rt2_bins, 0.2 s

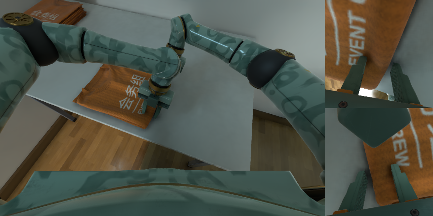R 537 -6 23, -34 29 -89, 34 93 17, 38. L 383 47 21, -27 28 -92, -34 -92 -18, 39. Base. Head 0 63. Camera 175 0 468, 45 0 -89, 0 -100 0

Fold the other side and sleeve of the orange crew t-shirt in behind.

0 128 128 127 128 128 128 166 128 128 126 128 128 128 165 128 128 128 128 128
